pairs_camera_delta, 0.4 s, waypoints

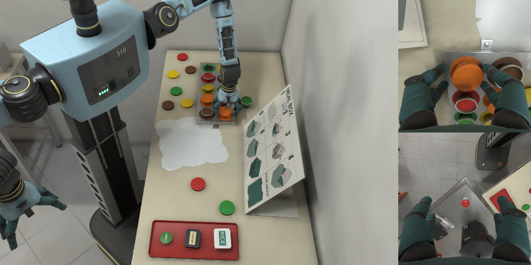R -394 209 817, 0 65 76, 66 -57 48, 112, tips 19 -66 131, 19 66 131, -19 66 131, -19 -66 131. L 120 -94 1502, 0 65 76, -100 -3 2, 60, tips 19 38 131, 19 -38 131, -19 -40 131, -19 38 131. Base. Camera 1134, 0 -64 -76

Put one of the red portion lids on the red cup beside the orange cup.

R: position x=+0 y=+0 z=+0 | L: position x=+1 y=-9 z=-10 rotation rx=+0.0 ry=+0.1 rz=+0.1 grip=+4 thumb thumb_x=+0 thumb_y=+3 thumb_z=+0 index index_x=+0 index_y=-2 index_z=+0 middle middle_x=+0 middle_y=-1 middle_z=+0 ring ring_x=+0 ring_y=+2 ring_z=+0 | base forward=+0 left=+0 turn_left=+0.0
